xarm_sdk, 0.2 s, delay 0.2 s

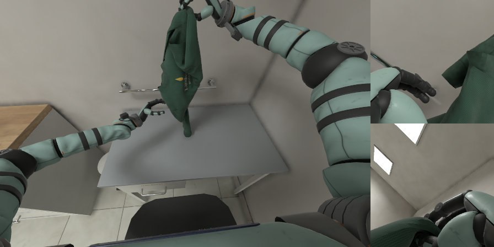R 555 -51 812, -8 94 -34, -3 34 94, 2, tips 18 34 103, 22 48 105, 4 48 105. L 513 51 495, -5 -99 12, -100 5 0, 59, tips 13 -4 104, 18 -76 105, 3 -76 105. Base. Head -6 49. Camera 86 -8 881, 63 -7 -77, -10 -99 0
right.set_servo_cartesian([554.9, -51.3, 812.2, 109.9, 0.1, -175.0])
right.set_gripper_position(18)
right.move_thumb(17.7, 33.7, 102.6)
right.move_index(22.3, 48.2, 105.3)
right.move_middle(4.5, 47.7, 105.0)
left.set_servo_cartesian([513.5, 51.2, 495.1, -0.9, -83.0, 88.0])
left.set_gripper_position(627)
left.move_thumb(12.8, -3.8, 104.4)
left.move_index(17.5, -75.8, 105.4)
left.move_middle(3.3, -75.8, 104.6)
base.move(0.0, 0.0, 0.0)
head.move(-5.7, 48.7)

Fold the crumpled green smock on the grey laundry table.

right.set_servo_cartesian([554.7, -50.6, 812.5, 109.9, 0.1, -175.0])
right.set_gripper_position(5)
right.move_thumb(16.4, 55.3, 92.1)
right.move_index(16.8, 32.0, 97.1)
right.move_middle(4.3, 38.6, 100.2)
left.set_servo_cartesian([512.9, 31.0, 496.8, -0.7, -83.2, 87.9])
left.set_gripper_position(636)
left.move_thumb(12.9, -3.6, 104.4)
left.move_index(17.6, -75.2, 105.2)
left.move_middle(3.3, -76.1, 104.5)
base.move(0.2, 0.0, 0.0)
head.move(-5.6, 48.6)
